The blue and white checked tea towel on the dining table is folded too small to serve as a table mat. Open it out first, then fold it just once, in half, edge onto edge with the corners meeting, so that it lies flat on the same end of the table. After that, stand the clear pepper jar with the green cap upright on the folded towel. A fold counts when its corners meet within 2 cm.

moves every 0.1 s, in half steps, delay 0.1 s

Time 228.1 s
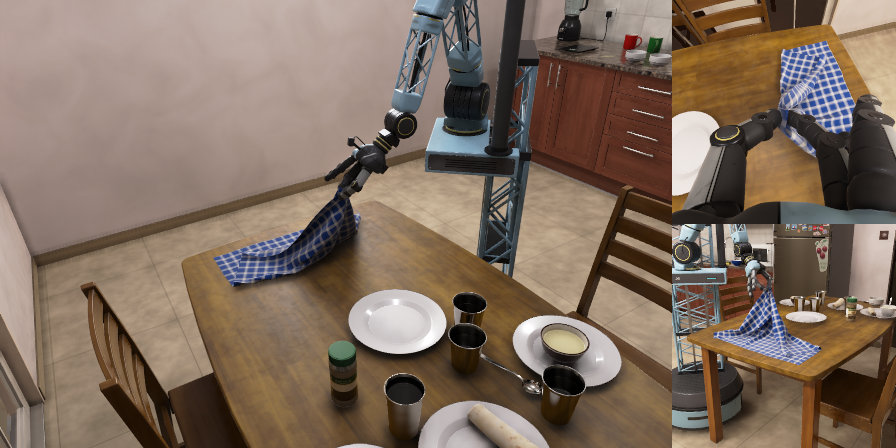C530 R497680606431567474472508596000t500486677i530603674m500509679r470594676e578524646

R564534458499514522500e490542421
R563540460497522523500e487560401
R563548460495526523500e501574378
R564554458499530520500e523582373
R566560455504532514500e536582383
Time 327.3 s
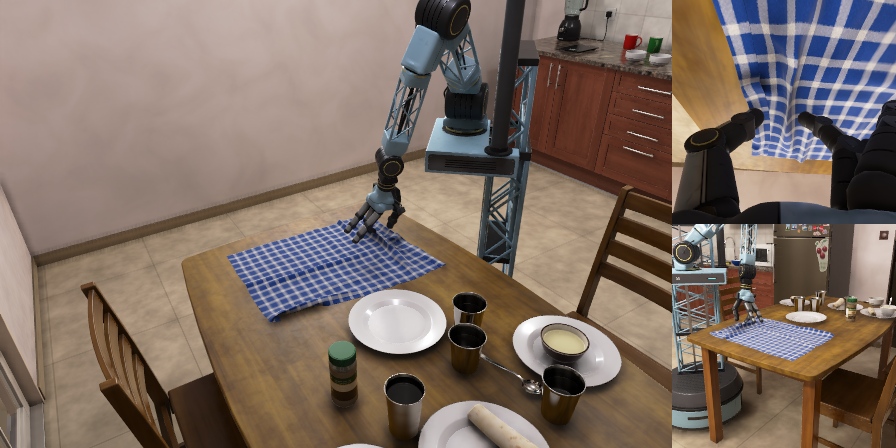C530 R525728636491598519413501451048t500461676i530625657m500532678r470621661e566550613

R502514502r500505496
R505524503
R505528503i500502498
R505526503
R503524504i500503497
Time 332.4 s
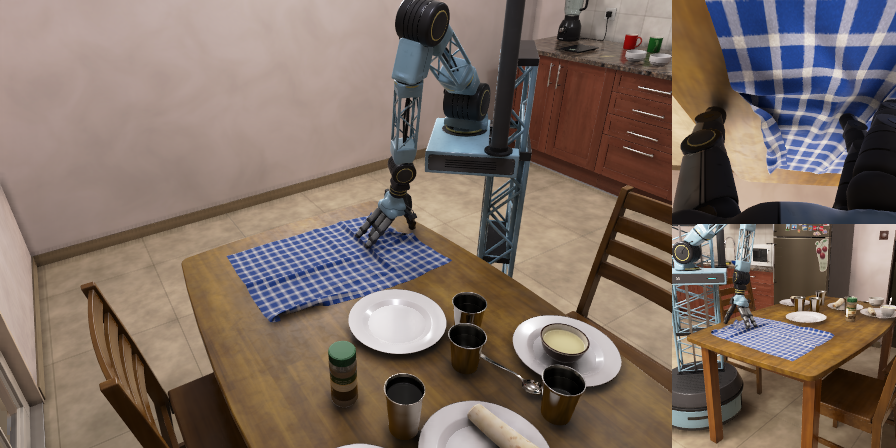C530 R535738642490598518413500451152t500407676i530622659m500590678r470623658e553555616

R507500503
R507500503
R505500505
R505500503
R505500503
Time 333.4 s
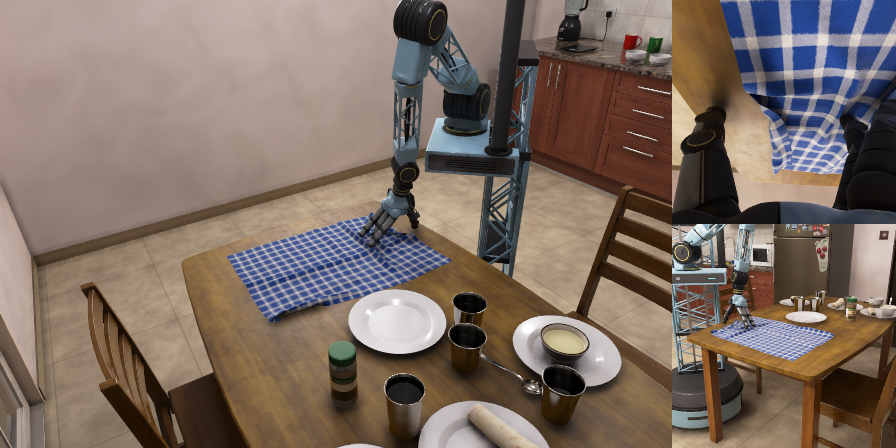C530 R538738644490598518413500451152t500407676i530622659m500590678r470623658e552555616

R500486500502500500500
R498474498504500501500
R497462496505500503500
R497460496505500503500
R496464499505500503500
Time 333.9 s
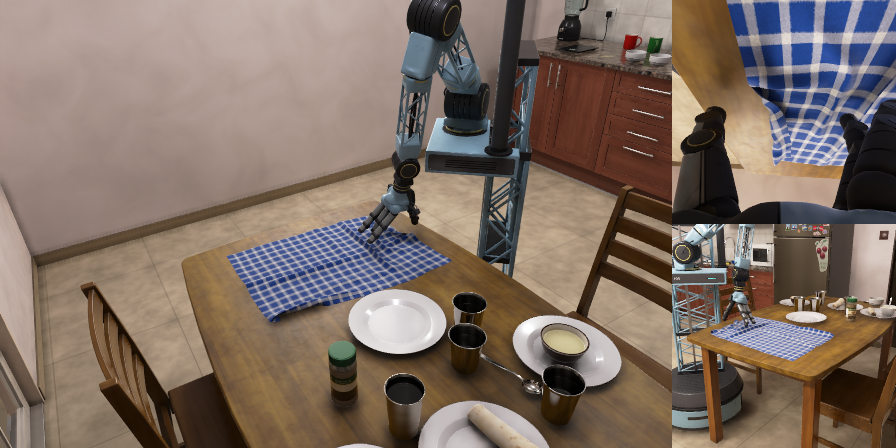C530 R537731643489597521413500451152t500407676i530622659m500590678r470623658e564550614

R498472498505500503500
R498484498
hold
hold
hold
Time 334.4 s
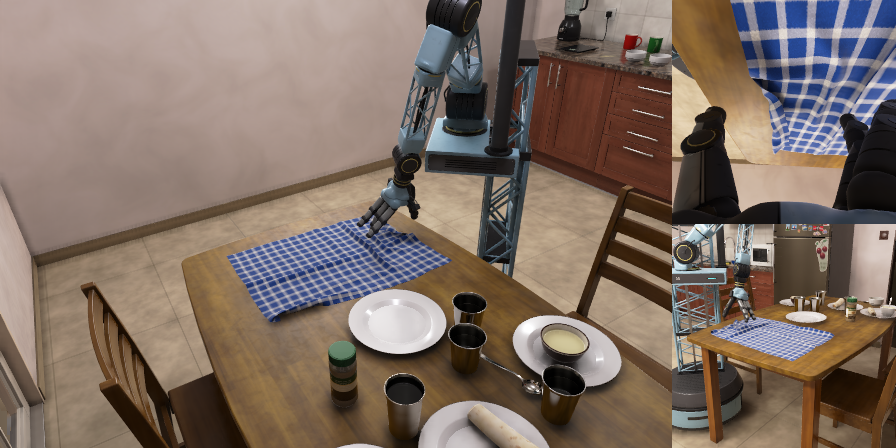C530 R537727643487597522413500451152t500407676i530622659m500590678r470623658e573549611

hold
R489500510498498498500t500503500i500502498m500496500r500501498
R477500520495494497500t500507500m500492500
R468500527493494495500t500510500m500490500
R468500527493494495500t500511500i500503497m500490500
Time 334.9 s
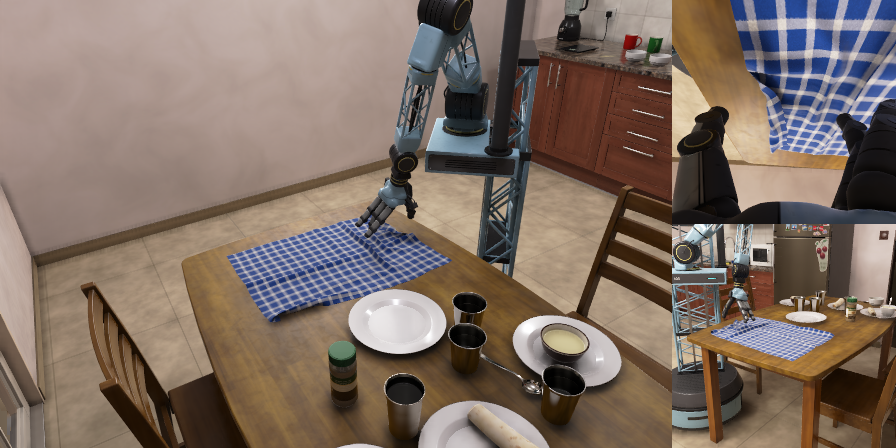C530 R533727646489597520414501448145t500414676i530621660m500582678r470620661e564547618

R470500527491494495500t500510500m500490500
R466500528491492495500t500508500m500490500
R464498530491492493500t500507499m500489500
R464500530491492493500t500506499m500489500
R463500532491492493500t500506499m500489500
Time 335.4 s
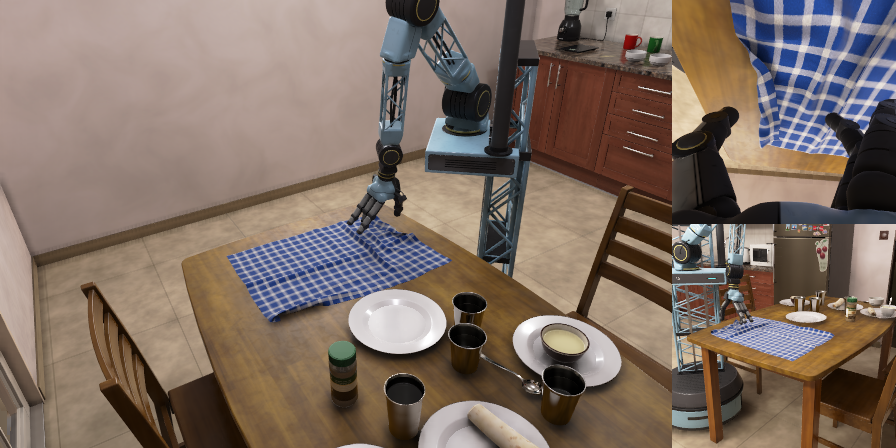C530 R525728653492599513418501443116t500427676i530621660m500566678r470619662e545544636

R461500534491492493500t500507500m500489500
R461500534491492493500t500508500m500489500
R459500535491492493500t500509500m500489500
R459500533491490493500t500509500m500488500
R462500530491492493500t500509500m500495500
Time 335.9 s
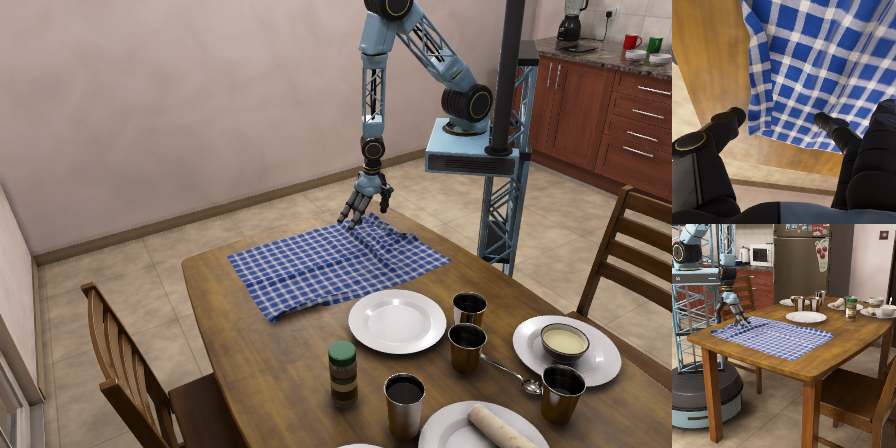C530 R515728661498600505423501436088t500437676i530621660m500549678r470619662e531543657

R468500527491494495500t500509500m500495500
R479500520493496497500t500510500m500496500
R491500509t500509500
Rt500510500
Rt500503500i500503497m500493499r500505496
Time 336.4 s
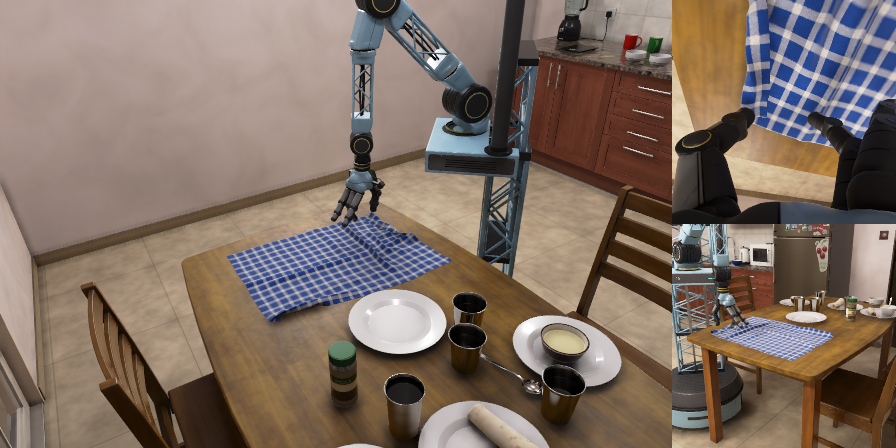C530 R511728665500600500425500434070t500450676i530621660m500543678r470619662e526544668

Ri500504496m500499500r500505495
R500504500t500502500i500504496m500498500
R498516498500506500500t500505500m500499501
R495528497500512500500m500498500
R497532496500512500500t500505500
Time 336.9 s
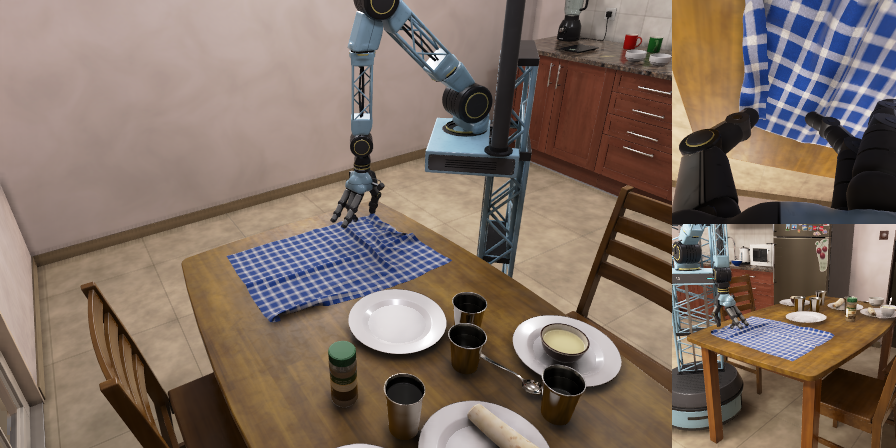C530 R510731665500600500423500437062t500455676i530620661m500539678r470619662e523546668

R499528496498510500500t500502499m500496499
R500522498t500506499i500502498m500490498r500503497
R498518500t500502500i500505496m500501500r500506495
R500516500i500503497m500503501
R500514500i500505496r500505496
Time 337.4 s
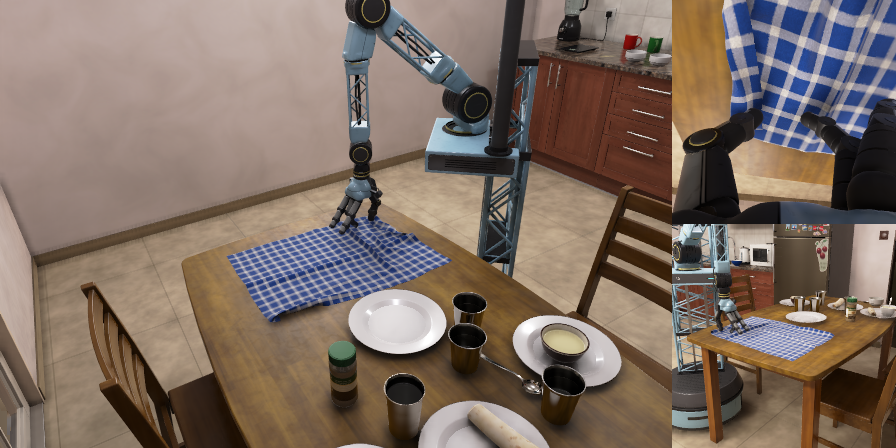C530 R510737664500600500420500440054t500459676i530621661m500536678r470622660e518552669

Ri500505496r500503497
R500502500t500501500
R500504500i500503497
hold
hold
R500502500500500502500
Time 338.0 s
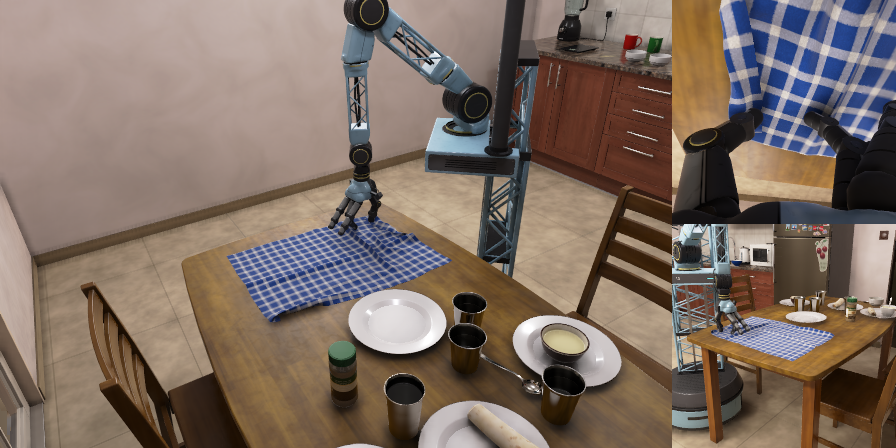C530 R510738664500600500420500440056t500459676i530625657m500538678r470625657e517552668

hold
Rm500501500
hold
Rt500498501m500503500
R500502502500500500500t500494501m500507500
Rt500489501m500512500
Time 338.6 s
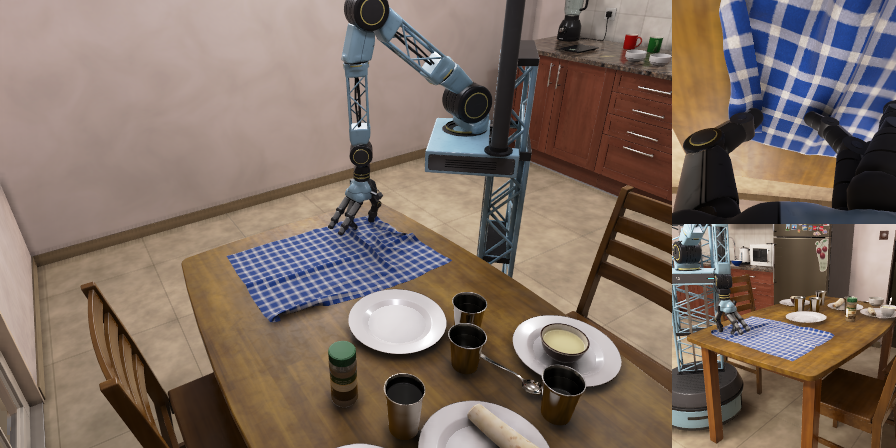C530 R510737664500600500420500440058t500459676i530625657m500540678r470625657e518552667

R505502503t500484500m500512500
R507502503500500500500t500479499m500514499
R507502505t500477498m500516499
R505502505500500498500t500477498m500519499
R505502505t500479497m500520499
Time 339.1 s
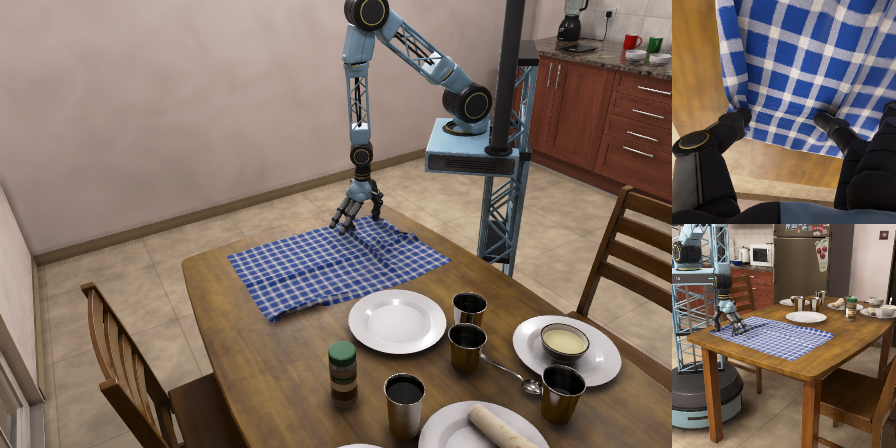C530 R511738665500600501420501441098t500436675i530625657m500558677r470625657e517552668

R505500503t500483498m500520499
R507500503t500494501m500518498
R507500505t500497502m500513499
R507500507m500503501
R505500507m500496502
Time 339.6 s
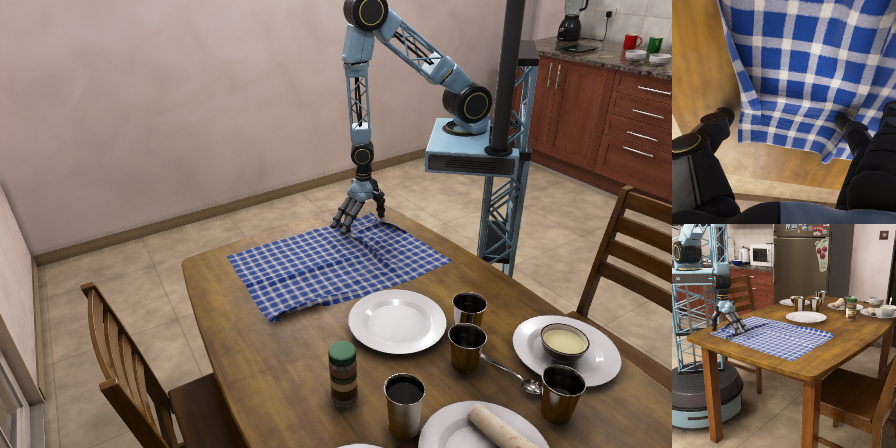C530 R513738666501600500420501440142t500420675i530625657m500585676r470625657e517553669

R505500509m500494502
R504500510
R504500510m500497500
R504500510m500496500
R506500511m500497500
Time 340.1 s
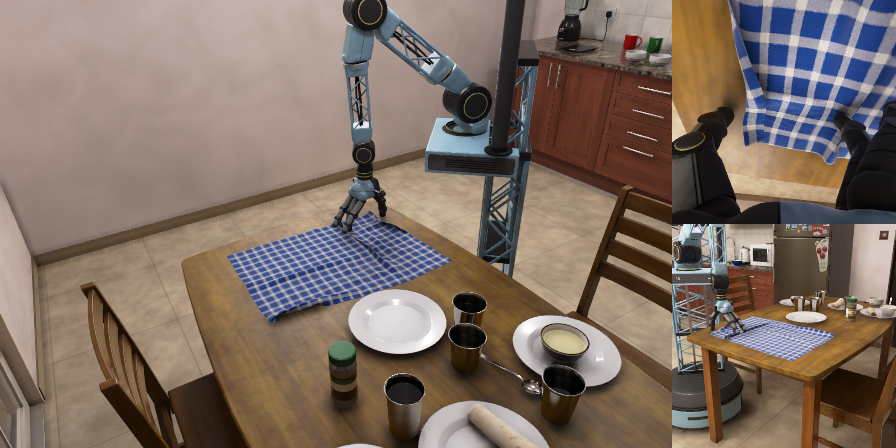C530 R514738668501600500420501440138t500418676i530625657m500580678r470625657e516552671

R506500511t500501500m500497501
R506500511
R506500511
R506500511
R506500511
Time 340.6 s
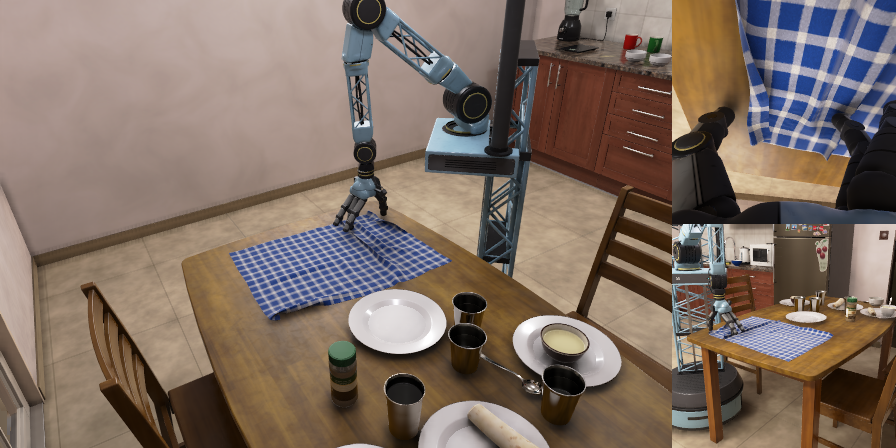C530 R515738671501600500420501440135t500420676i530625657m500578678r470625657e516552674

R506500511m500499501
R504500512
R504500510500500502500
R504502510
R505502509
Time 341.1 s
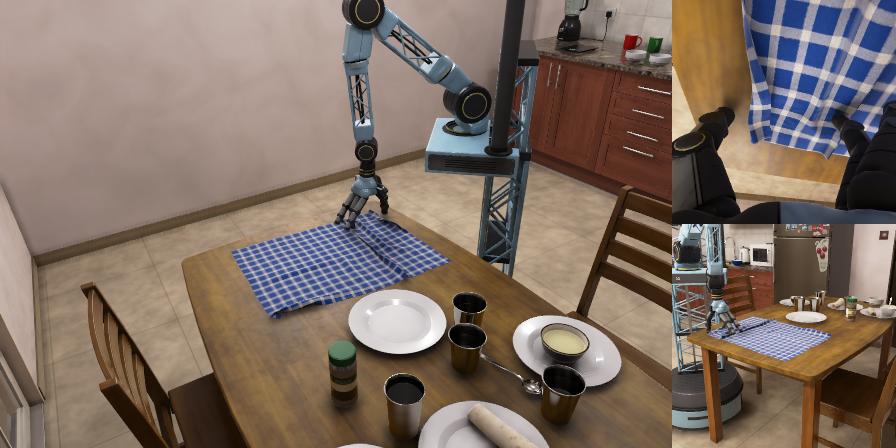C530 R516738674500600500420500440136t500420676i530625657m500579678r470625657e515552677

R505500509
R505500509
R505500507m500498500
hold
R500500502m500498500
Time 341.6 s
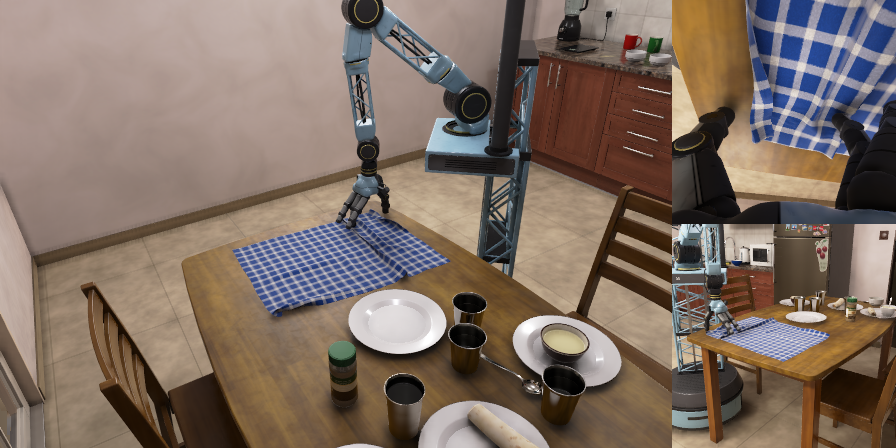C530 R517738676500600500420500440136t500420676i530625657m500578678r470625657e515552679

hold
hold
R500480500t500499500
R500460498t500496500m500504500
R498448488t500492500m500508500
R494454475t500490500m500511500
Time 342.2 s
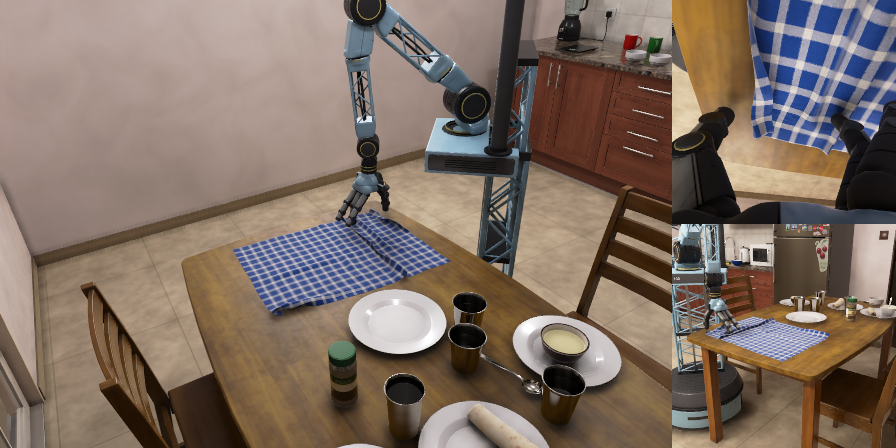C530 R517733675500600500420500440140t500417676i530625657m500580678r470625657e521546677

R485470454500502500500t500494501m500509500
R480484438500504500500t500497501
R477494429498506500500t500498500
R478498426498508502500
R476500427498508502500
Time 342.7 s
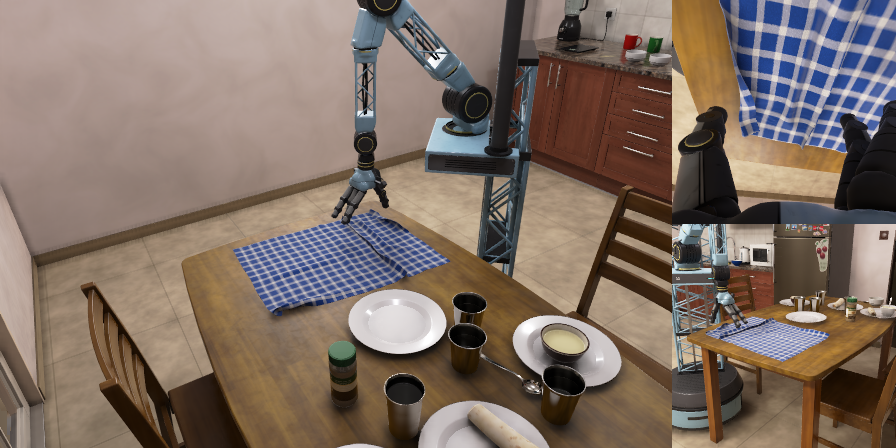C530 R513727662500600500418500443152t500408676i530625657m500591678r470625657e528543665

R479500428498508502500
R480506438
R485514454
R492526473
R496536490
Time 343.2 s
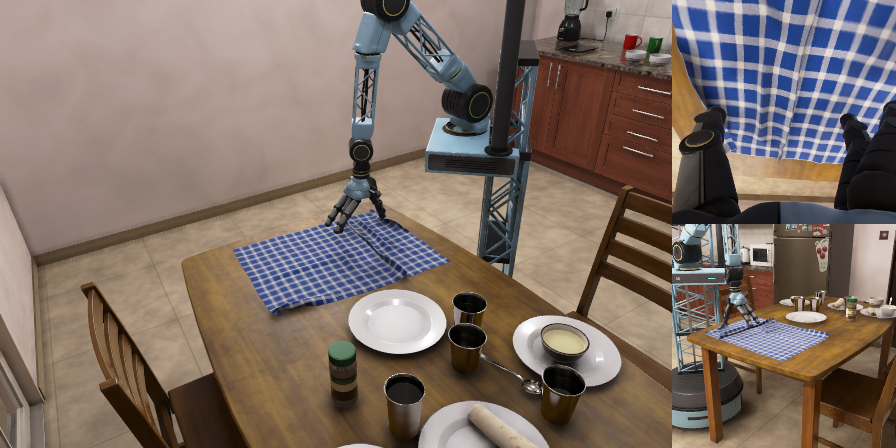C530 R508729647498600499415498447152t500408676i530625657m500591678r470625657e530546653

R503538504498502500500
R506534513
R513522520
R520510527
R523500529
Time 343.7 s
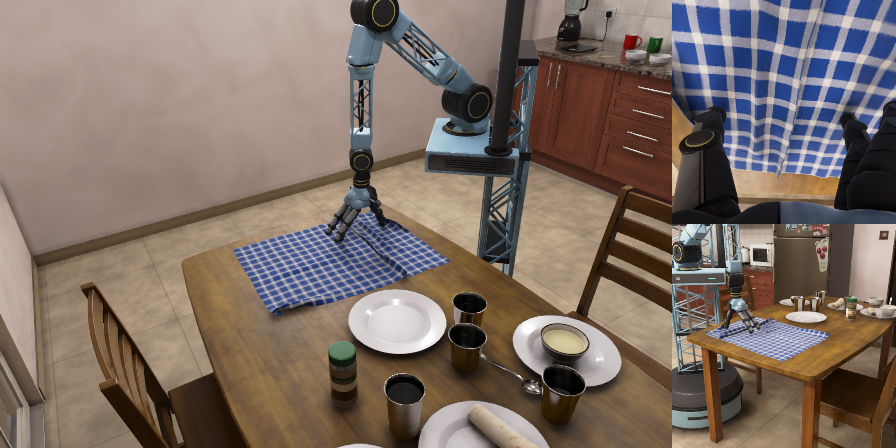C530 R510737649498600499415498448152t500408676i530625657m500591678r470625657e522552657

R523498531
R519498533
R513500534
R502500536
R491500536
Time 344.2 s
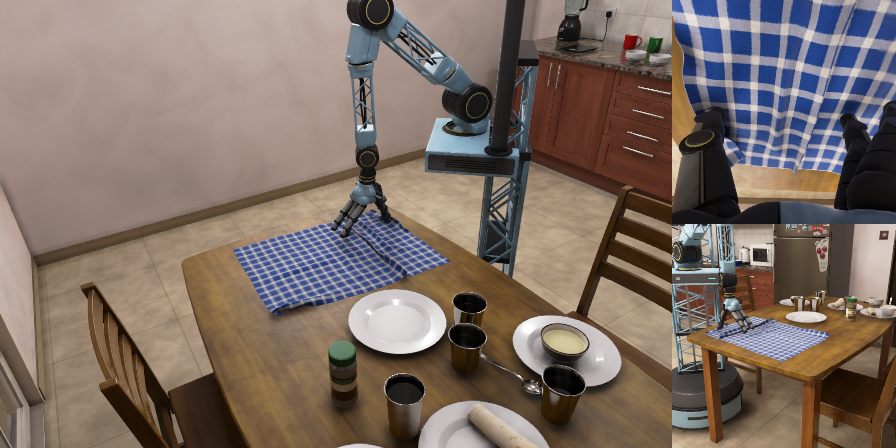C530 R514737657498600498415498448152t500408676i530625657m500591678r470625657e519551665

R483500535
R481500533
R481500533
R479500534
R479498534
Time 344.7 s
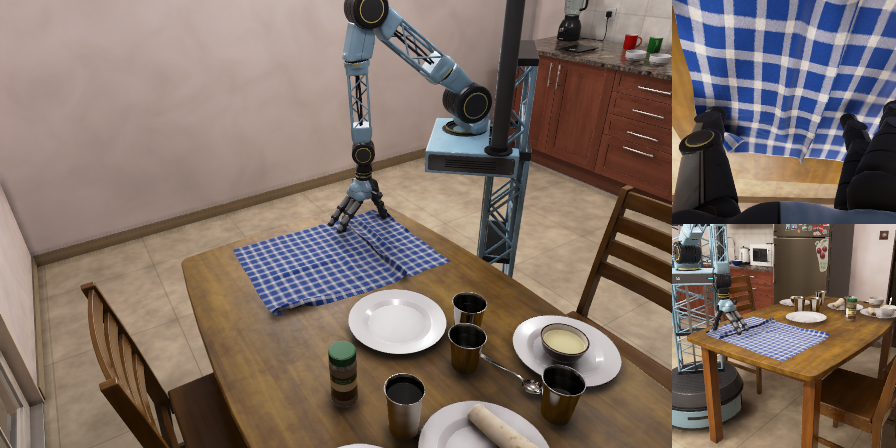C530 R510737666499600498415498448152t500408676i530625657m500591678r470625657e517552673

R481500533
R481500533
R481500533
R481498533
R483498535
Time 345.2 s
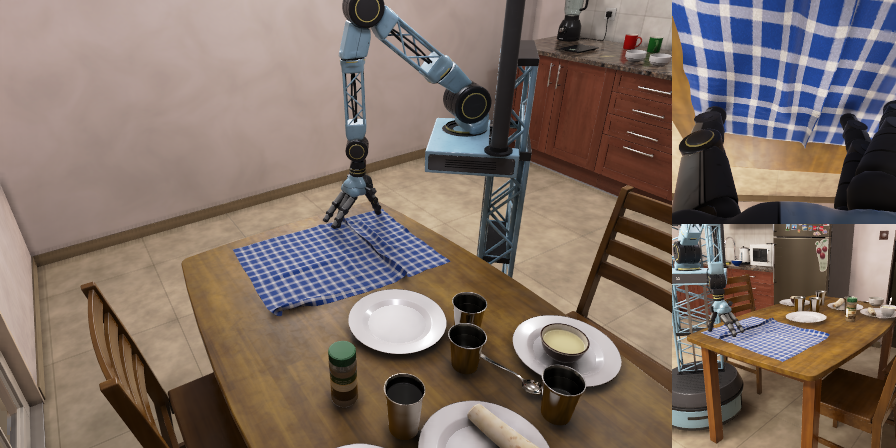C530 R505737674499600498415498447152t500408676i530625657m500591678r470625657e515552680

R485498537
R490498538
R494498537
R497494535
R497476521
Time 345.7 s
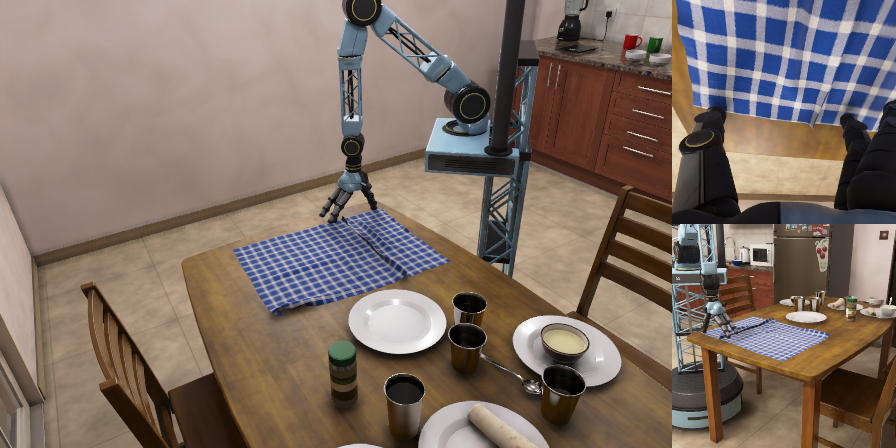C530 R502736683499600498415498448152t500408676i530625657m500591678r470625657e515551688

R499458504
R501450492
R500456490
R499472494
hold
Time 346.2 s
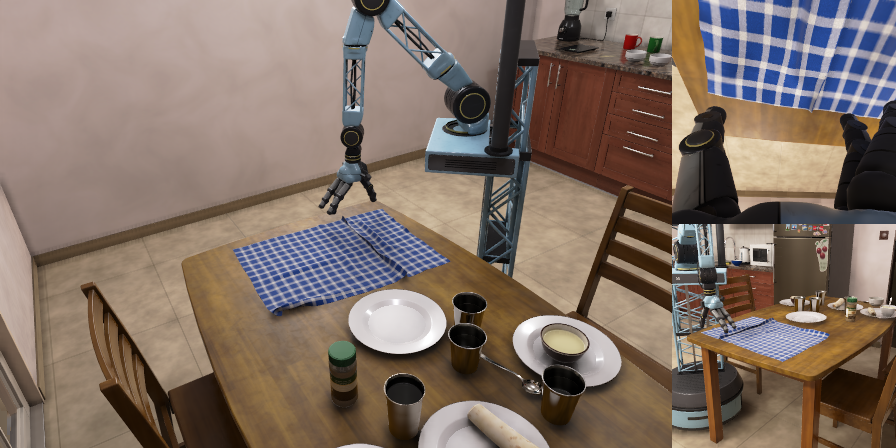C530 R502726684498600498415498448152t500408676i530625657m500591678r470625657e524542687

hold
hold
R485498482502492502500
R468496463502482502500
R448494439502472502500
